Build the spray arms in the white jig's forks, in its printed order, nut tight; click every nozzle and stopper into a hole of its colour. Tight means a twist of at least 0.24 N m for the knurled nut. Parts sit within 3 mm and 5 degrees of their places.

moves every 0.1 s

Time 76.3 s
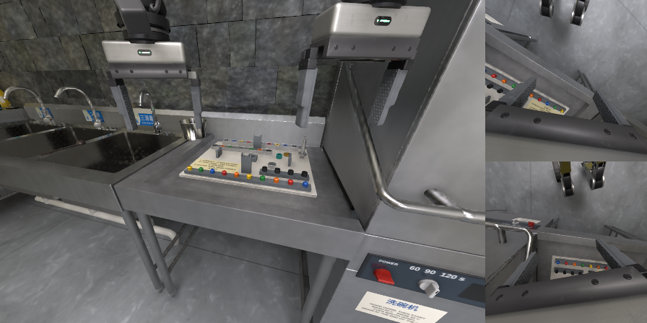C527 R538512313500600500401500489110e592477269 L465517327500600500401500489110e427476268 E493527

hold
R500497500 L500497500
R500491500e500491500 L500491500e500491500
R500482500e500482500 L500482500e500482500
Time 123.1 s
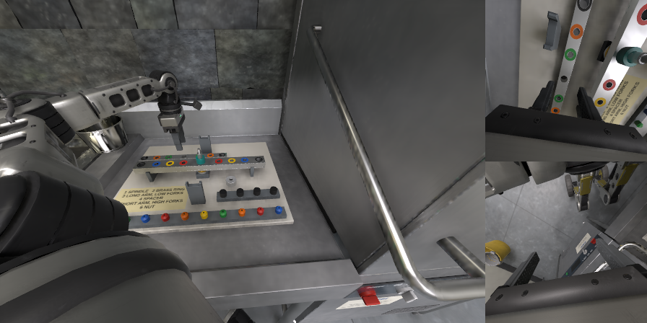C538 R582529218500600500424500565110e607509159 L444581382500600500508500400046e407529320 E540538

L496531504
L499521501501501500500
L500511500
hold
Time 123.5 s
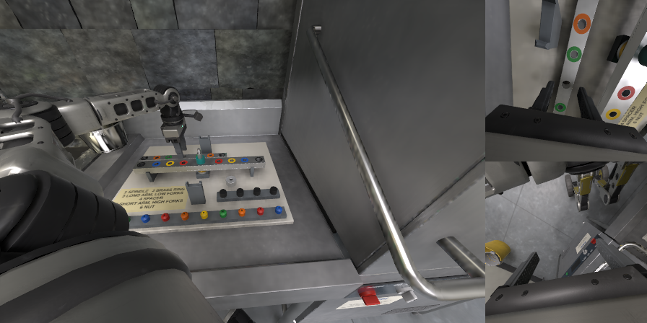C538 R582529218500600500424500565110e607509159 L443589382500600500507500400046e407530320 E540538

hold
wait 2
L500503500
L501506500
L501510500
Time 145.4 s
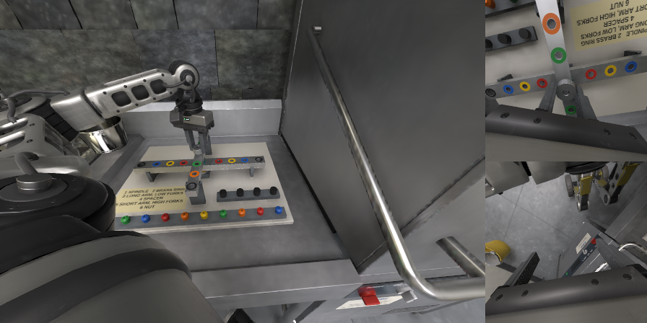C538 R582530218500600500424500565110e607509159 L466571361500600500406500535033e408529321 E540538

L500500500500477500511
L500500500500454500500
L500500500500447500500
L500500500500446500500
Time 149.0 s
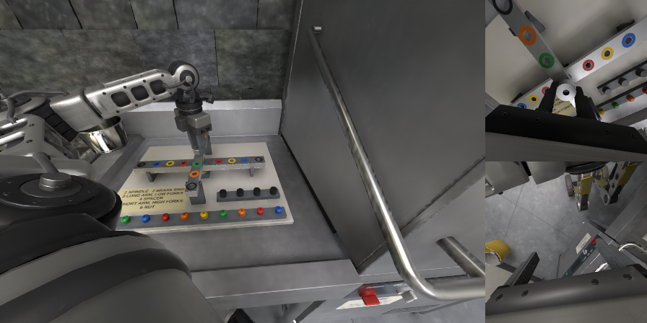C538 R582530218500600500424500565110e606509159 L466571361500600500566500425033e408529321 E540538

L500501500500555500500
L499501500500555500500
L499501500500554500500
L499501500500554500500
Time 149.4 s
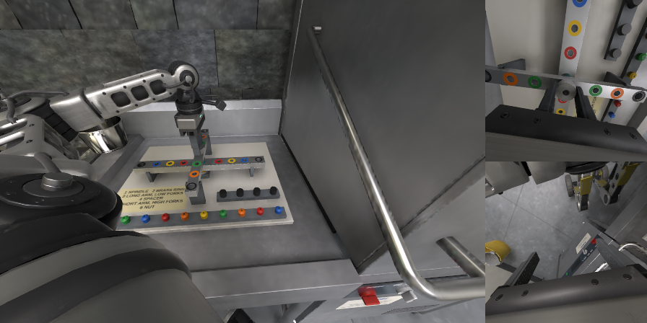C538 R582530218500600500424500565110e606509159 L466571361500600500489500401033e408529321 E540538

L500501501500554500500
L500501501500554500500
L499501501500554500500
L499501501501554500500
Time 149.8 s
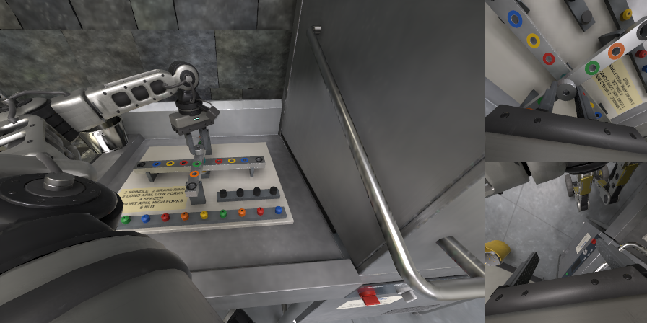C538 R582530218500600500424500565110e606509159 L466571361500600500420500440033e408530321 E540538

L500501501501554500500
L500501501500554500500
L500501501500554500500
L500501501500550500500
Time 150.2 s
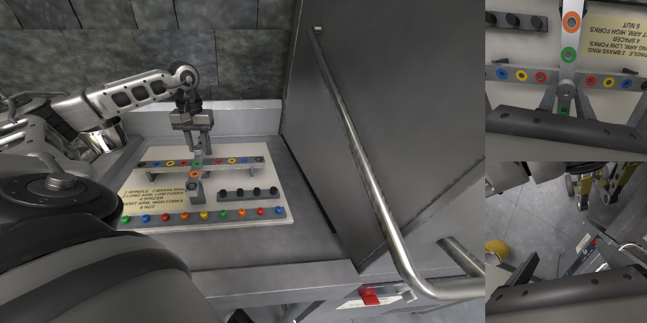C538 R582530218500600500424500565110e606509159 L466571361500600500401500517033e408530321 E540538

L500501501500531500500
L500501501500511500500
hold
hold
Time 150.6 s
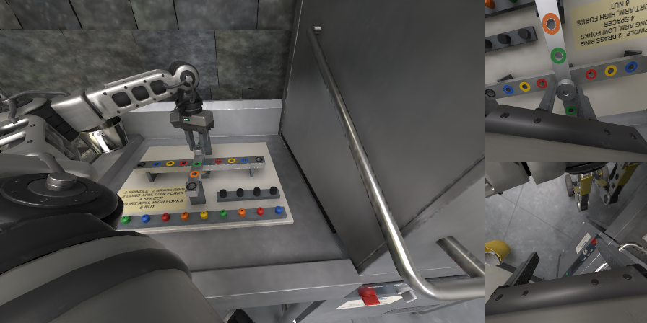C538 R582530218500600500424500565110e607509159 L466571361500600500406500535033e408530321 E540538

L500500501500477500511
L500500501500454500500
L500501500500446500500
L500500499500446500500
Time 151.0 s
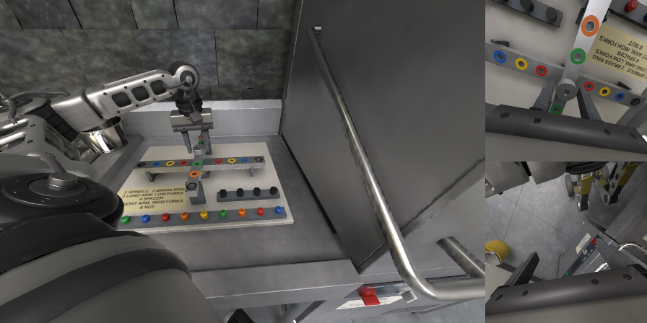C538 R582530218500600500424500565110e606509159 L466571361500600500404500472044e408530321 E540538

L500500500500446500500
L500500500500446500500
L500500500500446500500
L500500500500446500500
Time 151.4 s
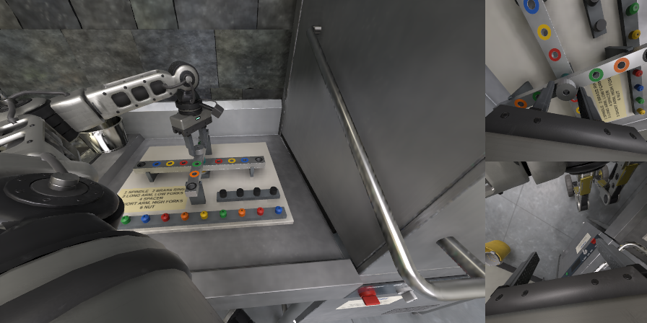C538 R582530218500600500424500565110e607509159 L466571361500600500455500411044e408530321 E540538

L500500500500446500500
L500500500500446500500
L500500500500446500500
L500500500500446500500
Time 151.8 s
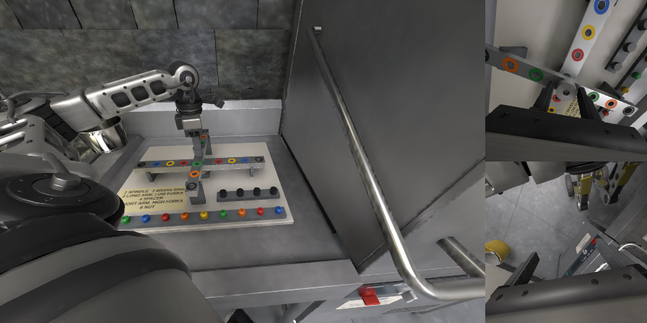C538 R582530218500600500424500565110e607509159 L466571361500600500535500406044e408530321 E540538

L500500500500446500500
L500500500500446500500
L500500500500446500500
L500500500500446500500
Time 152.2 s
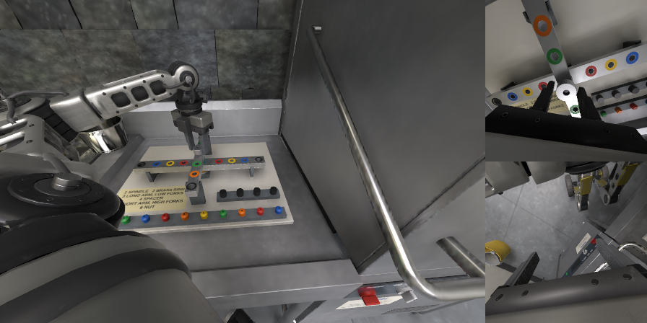C538 R582530218500600500424500565110e607509159 L466571361500600500592500461044e408530321 E540538

L500500500500446500500
L500500500500446500500
L500500500500446500500
L500500500499446500500
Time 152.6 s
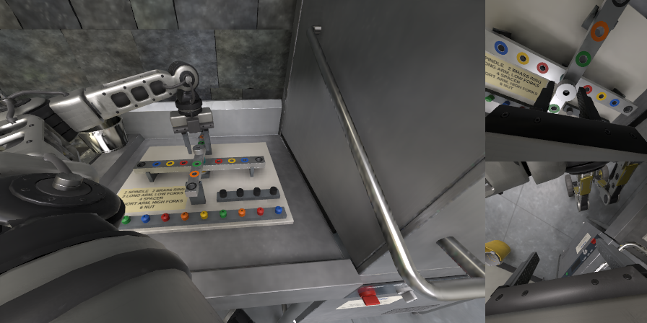C538 R582530218500600500424500565110e607509159 L466571361500600500591500541044e408530321 E540538

L500500500499446500500
L500500500500446500500
L500500500500446500500
L500500500500453500487
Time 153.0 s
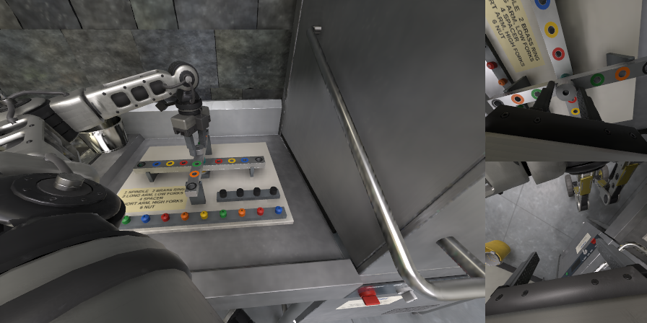C538 R582530218500600500424500565110e607509159 L466571361500600500533500594044e408530321 E540538

L500500500500491500500
L500500500500532500500
L500500500500551500500
L500500500500554500500
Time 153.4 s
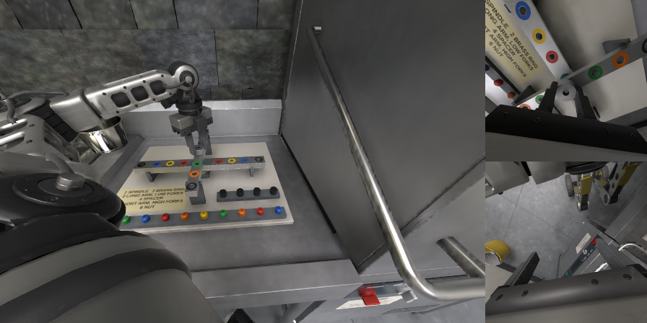C538 R582530218500600500424500565110e607509159 L466571361500600500571500571033e408530321 E540538

L500500500500554500500
L500500500500555500500
L500500500500555500500
L500500500500554500500
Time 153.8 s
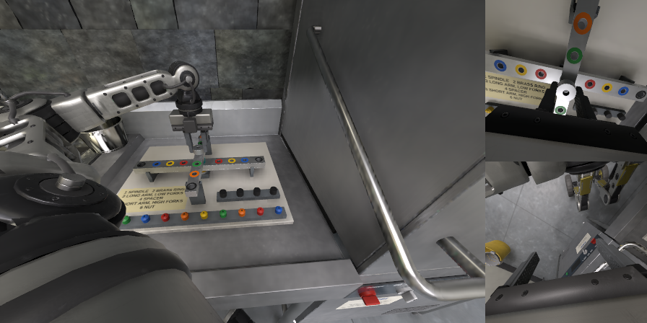C538 R582530218500600500424500565110e607509159 L466571361500600500600500496033e408530321 E540538

L500500500501554500500
L500500500501554500500
L500500500500554500500
L500500500500554500500
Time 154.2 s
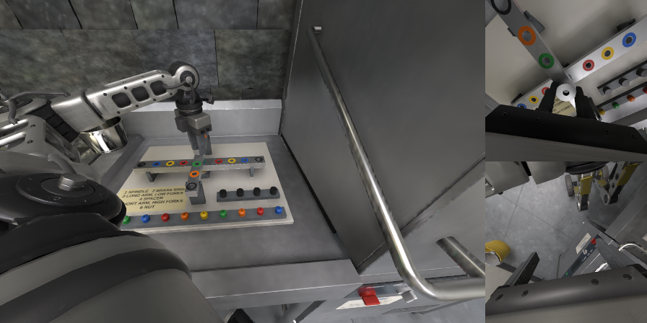C538 R582530218500600500424500565110e606509159 L466572361500600500565500424033e408530321 E540538

L499500500500554500500
L499500500500554500500
L499500500500554500500
L500500500500554500500
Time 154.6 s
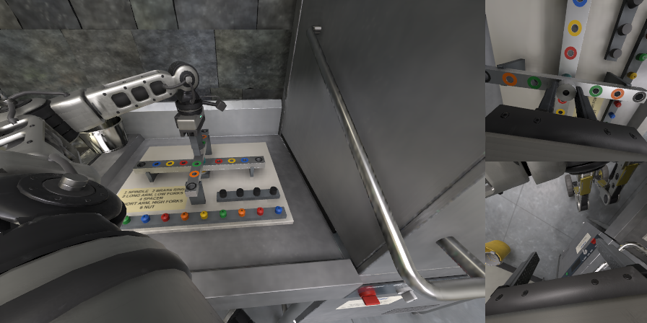C538 R582530218500600500424500565110e606509159 L466572361500600500489500401033e408530321 E540538

L500500501500554500500
L499500501500554500500
L499500501501554500500
L499500501501554500500
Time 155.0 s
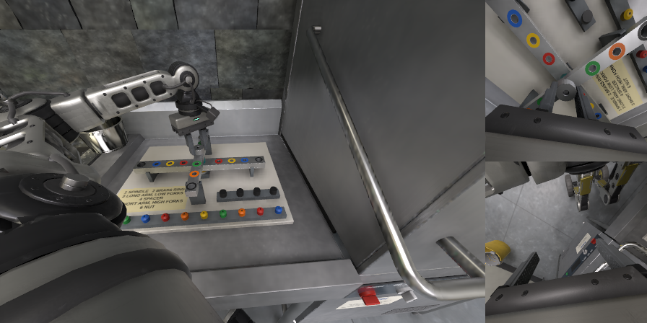C538 R582530218500600500424500565110e606509159 L466572361500600500420500440033e408530321 E540538

L500500501500554500500
L500500501500554500500
L500500500501554500500
L500500500501551500500
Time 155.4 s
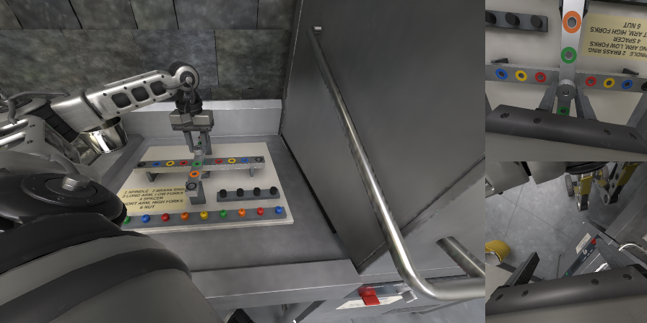C538 R582530218500600500424500565110e607509159 L466572361500600500401500517033e408530321 E540538

L500500501500532500500
hold
hold
hold
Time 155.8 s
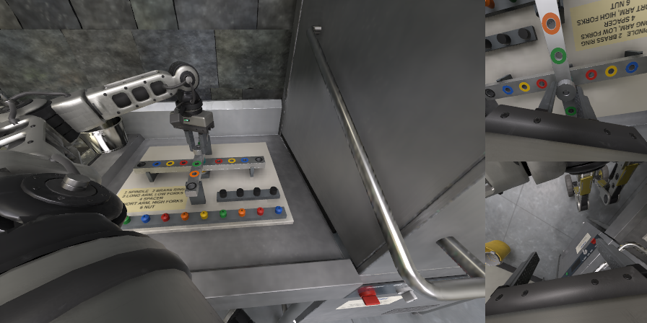C538 R582530218500600500424500565110e607509159 L466572361500600500406500535033e408530321 E540538

L500500501500477500511
L500500501500454500500
L500500500500446500500
L500500499500446500500
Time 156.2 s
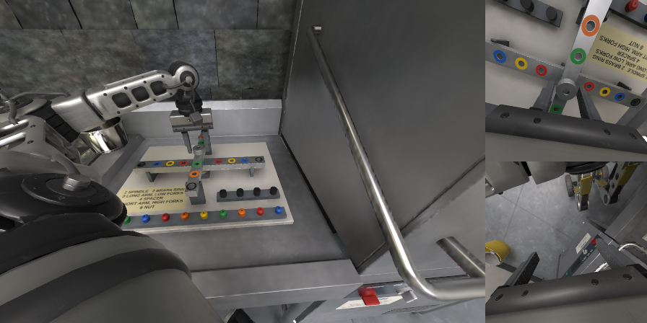C538 R582530218500600500424500565110e606509159 L466572362500600500404500472044e408530321 E540538

L500500499500446500500
L500500500500446500500
L500500500500446500500
L500501500500446500500
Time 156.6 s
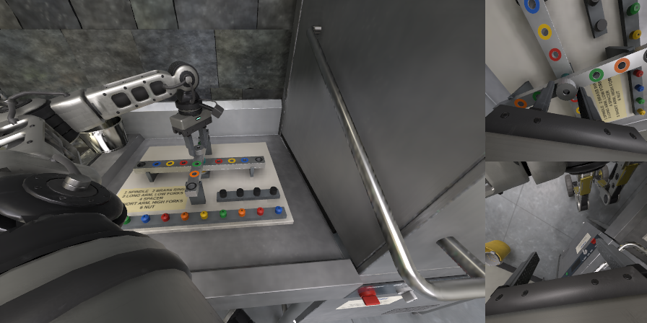C538 R582530218500600500424500565110e607509159 L466572361500600500455500410044e408530321 E540538

L500500500500446500500
L500500500500446500500
L500500500500446500500
L500500500500446500500
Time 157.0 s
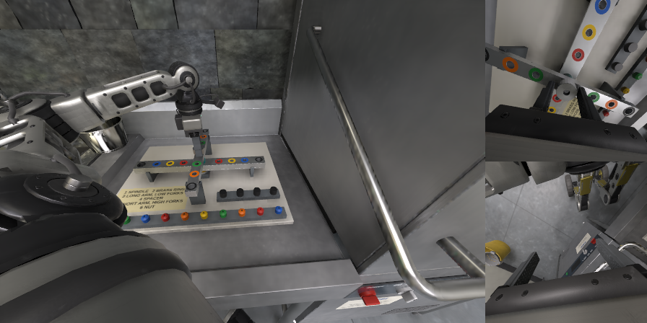C538 R582530218500600500424500565110e607509159 L466572362500600500535500406044e408530321 E540538

L500500500500446500500
L500500500500446500500
L500500500500446500500
L500500500500446499500
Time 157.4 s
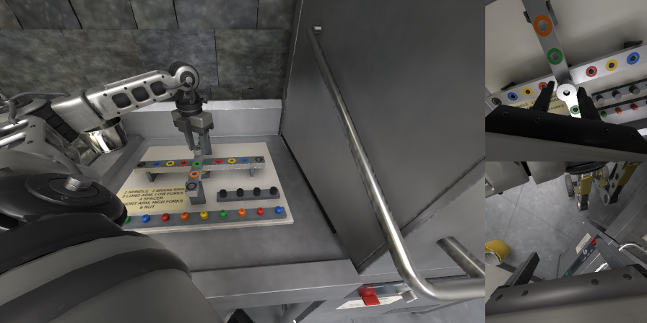C538 R582530218500600500424500565110e607509159 L466572362500600500592500462044e408530321 E540538

L500500500500446499500
L500500500500446500500
L500500500499446500500
L500500500499446500500
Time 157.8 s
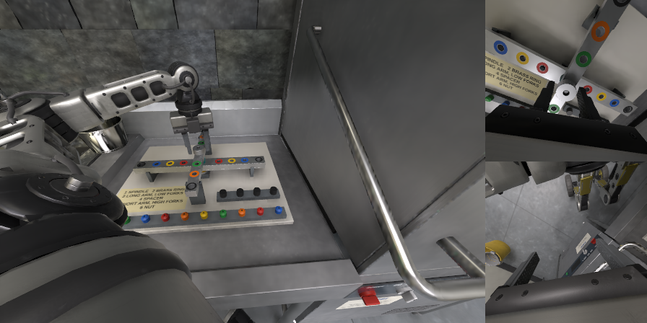C538 R582530218500600500424500565110e607509159 L466572361501600500591500542044e408530321 E540538

L500500500500446500500
L500500500500446500500
L500500500500446500500
L500500500500454500487
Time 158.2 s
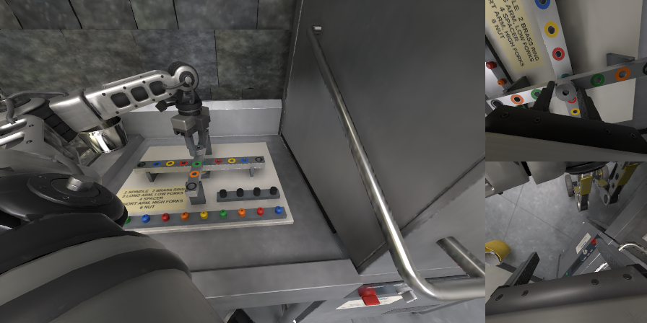C538 R582530218500600500424500565110e607509159 L466572361500600500533500594044e408530321 E540538

L500500500500492500500
L500500500500532500500
L500500500500550500500
L500500500500554500500
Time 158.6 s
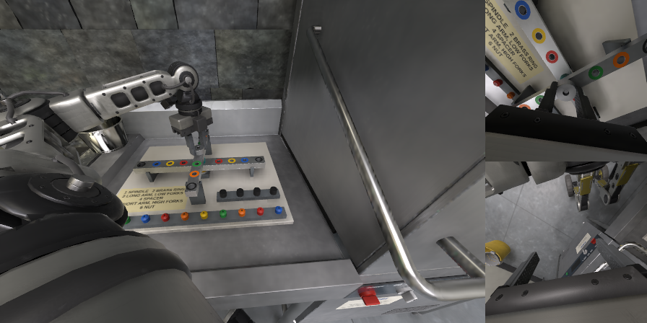C538 R582530218500600500424500565110e607509159 L466572361501600500571500571033e408530321 E540538

L500500500500555500500
L500500500500554500500
L500500500501554500500
L500500500501554500500
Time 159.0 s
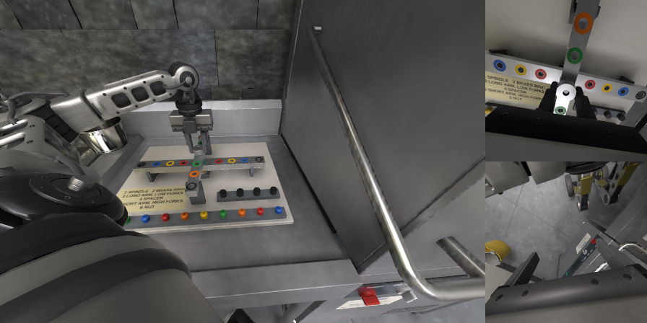C538 R582530218500600500424500565110e606509159 L466572361500600500600500496033e408530321 E540538

L500500500500554500500
L500500500500554500500
L500500500500554500500
L500500500500554500500
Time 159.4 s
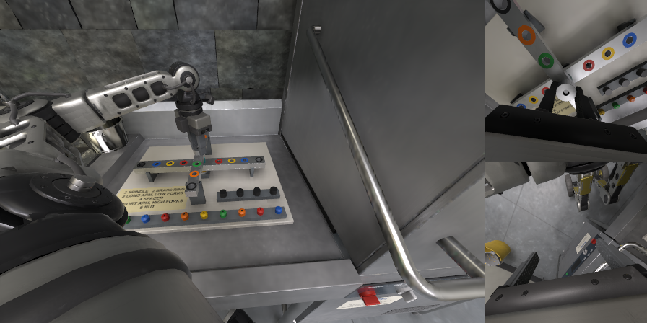C538 R582530218500600500424500565110e606509159 L466572361500600500565500424033e408530321 E540538

L499500500500554500500
L499500500500554500500
L499500500500554500500
L500500500501554500500
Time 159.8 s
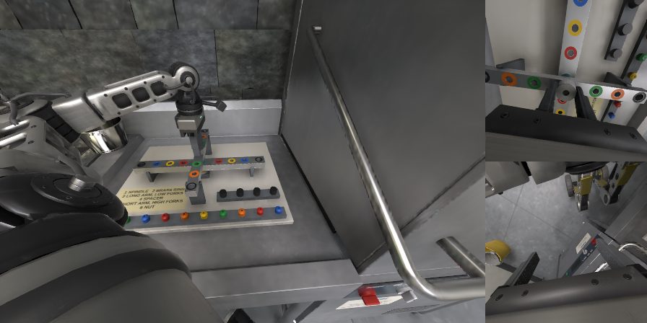C538 R582530218500600500424500565110e606509159 L466572361500600500490500401033e408530321 E540538

L500500501501555500500
L499500501500555500500
L499500501500554500500
L500500501500554500500
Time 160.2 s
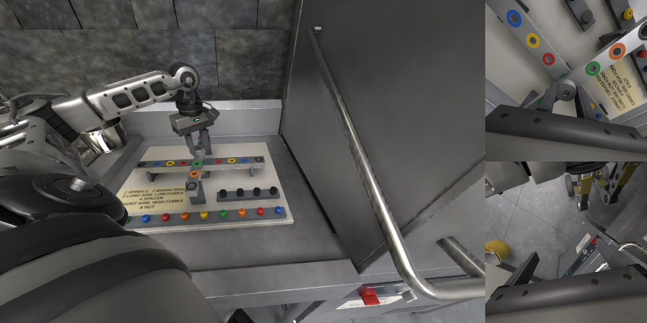C538 R582530218500600500424500565110e606509159 L466572361500600500420500440033e408530321 E540538

L500500501501554500500
L500500501501554500500
L500500501500554500500
L500500501500550500500
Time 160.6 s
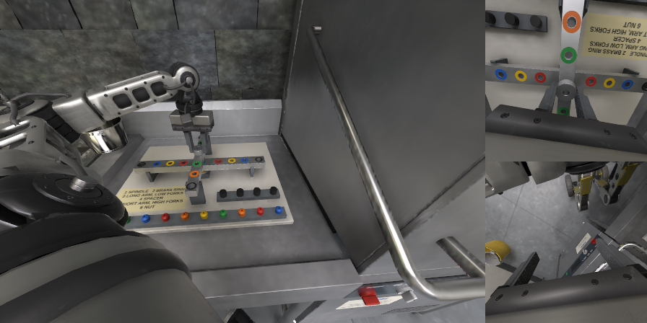C538 R582530218500600500424500565110e607509159 L466572361500600499401500517033e408531321 E540538

L500500501500531500500
L500500500501511500500
hold
L500500501500500500500
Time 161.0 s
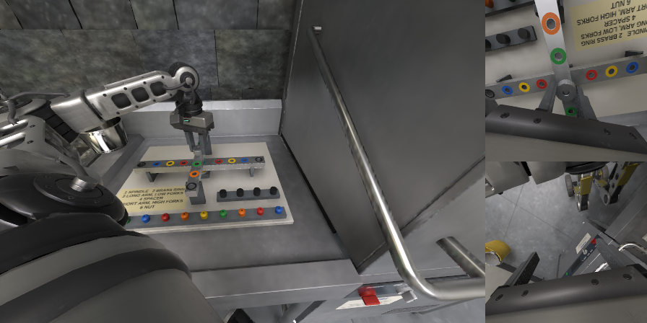C538 R582530218500600500424500565110e606509159 L466572361500600500406500535033e408530321 E540538

hold
hold
L500500501500477500511
L500500501500454500500
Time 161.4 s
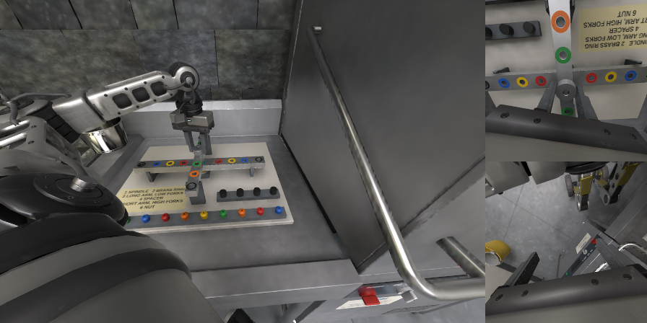C538 R582530218500600500424500565110e607509159 L466572362500600499401500513044e408531321 E540538

L500500500500446500500
L500500499500446500500
L500500500500446500500
L500500500500446500500
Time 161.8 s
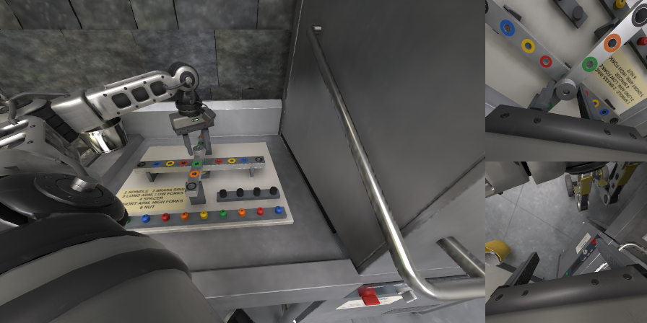C538 R582530218500600500424500565110e607509159 L466572362500600500423500436044e408530321 E540538

L500500500500446500500
L500500500500446500500
L500500500500446500500
L500500500500446500500
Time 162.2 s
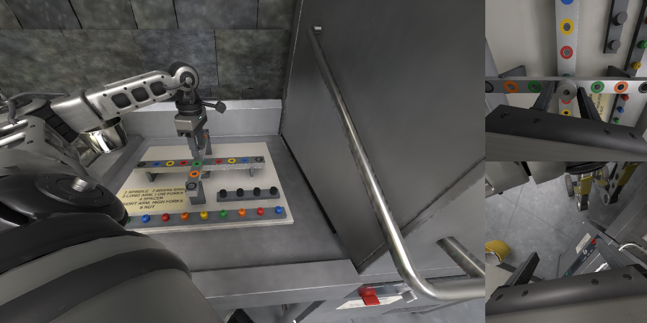C538 R582530218500600500424500565110e607509159 L466572362500600500494500400044e408530321 E540538

L500500500500446500500
L500500500500446500500
L500500500500446500500
L500500500499446500500
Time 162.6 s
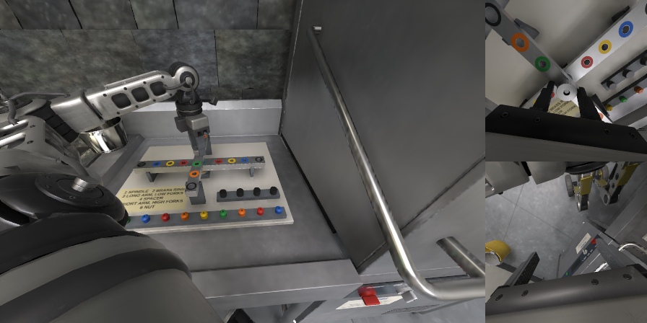C538 R582530218500600500424500565110e607509159 L466572362500600500569500428044e408530321 E540538

L500500500499446500500
L500500500500446500500
L500500500500446500500
L500500500500446500500
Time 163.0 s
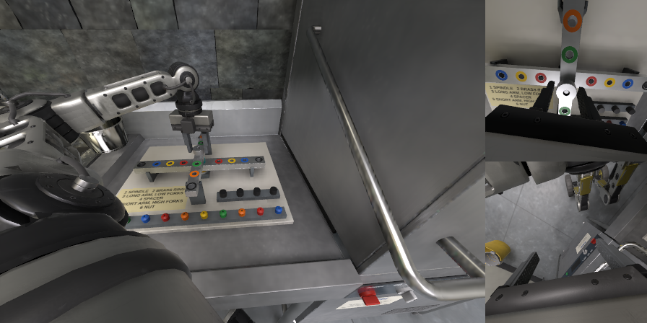C538 R582530218500600500424500565110e607509159 L466572362500600500600500501044e408530321 E540538

L500500500500446500500
L500500500500446500500
L500500500500446500500
L500500500500446500500
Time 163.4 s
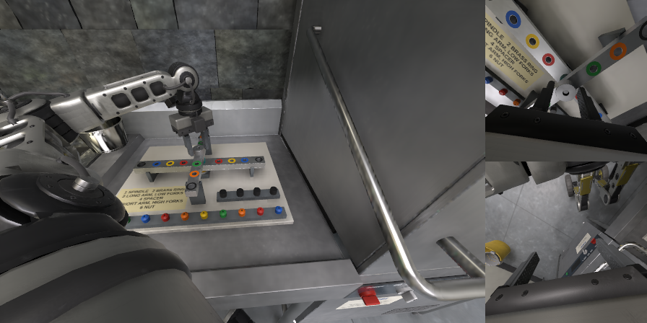C538 R582530218500600500424500565110e607509159 L466572362500600500567500574044e408530321 E540538

L500500500500446500500
L500500500500453500486
L500500500500486500500
L501500500500522500500
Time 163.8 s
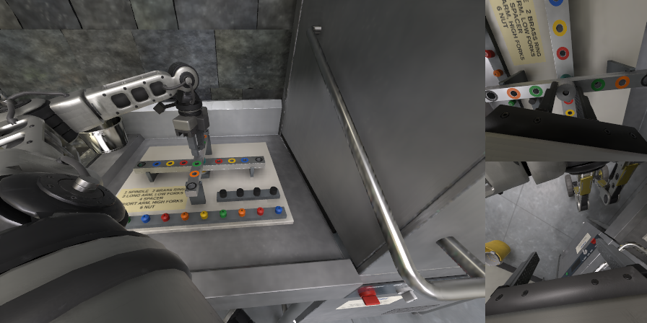C538 R582530218500600500424500565110e607509159 L466572361500600500532500595033e408530321 E540538

L501500500500539500500
L500500500500543500496
L500500500500543500500
L500500500500542500500
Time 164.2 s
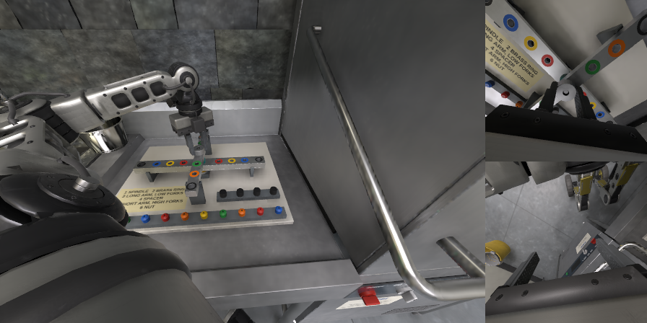C538 R582530218500600500424500565110e606509159 L466572361500600500583500556033e408530321 E540538

L500500500500542500500
L500500500500541500500
L500500500500536500500
L500500500500531500500
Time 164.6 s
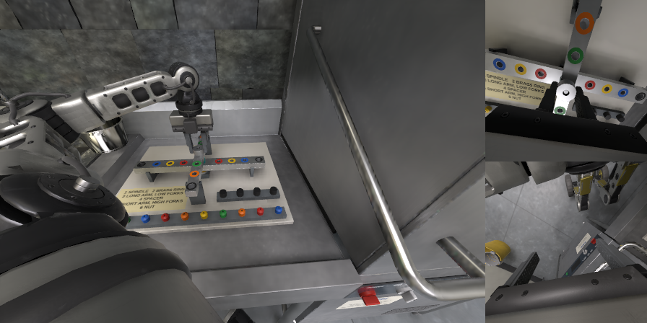C538 R582530218500600500424500565110e607509159 L466572362500600500600500502033e408530321 E540538

L500500500500528500500
L500500500500528500500
L500500500500528500500
L500500500500528500500
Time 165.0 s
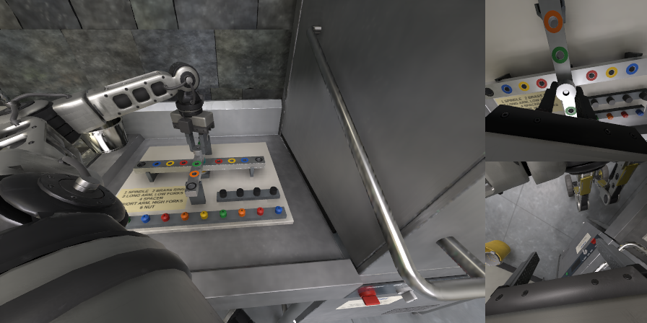C538 R582530218500600500424500565110e606509159 L466572361500600500593500462033e408531321 E540538

L500500500500529500500
L500500500500529500500
L500500500500529499500
L499500500500530499500
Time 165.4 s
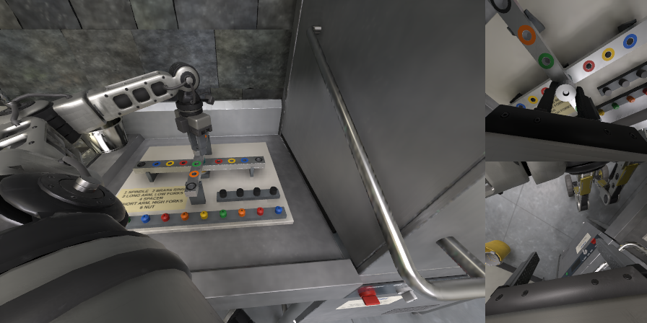C538 R582530218500600500424500565110e606509159 L466572361500600500570500428036e408531321 E540538

L499500500500530500491
L500500500500527500500
L500500501500516500500
hold
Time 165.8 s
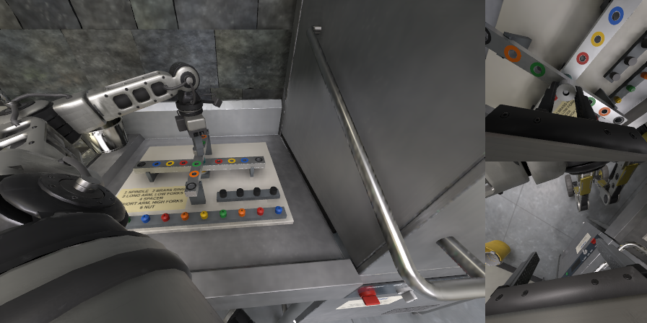C538 R582530218500600500424500565110e606509159 L466572361500600500544500410033e408531321 E540538

hold
L499500501500500499496
hold
hold
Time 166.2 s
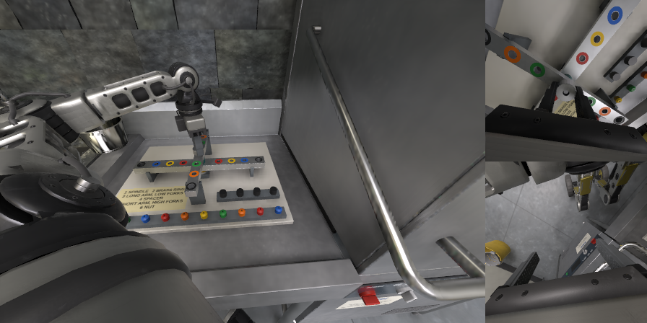C538 R582530218500600500424500565110e606509159 L466572362500600500543500410033e408530321 E540538

L500500500500510500500
L500500500500521500500
L500500500500527500500
L500500500500527500500
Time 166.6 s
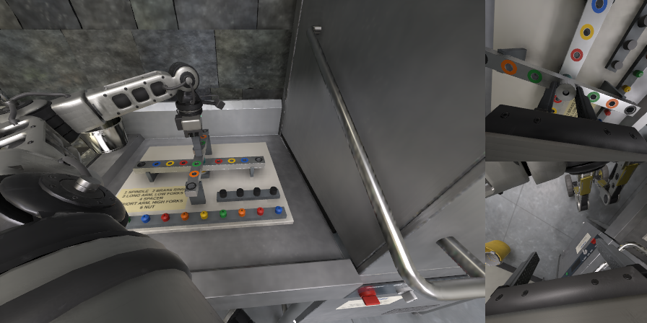C538 R582530218500600500424500565110e606509159 L466572361500600500517500401035e408530321 E540538

L500500500500518500500
L500500501500507500492
hold
hold
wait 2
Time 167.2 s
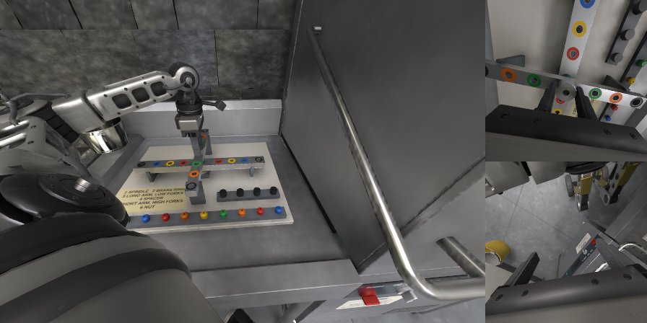C538 R582530218500600500424500565110e607509159 L466572361500600500508500400035e408531321 E540538

L500500501500515500500
L500500501500528500500
L500500501500532500500
L500500501500532500500
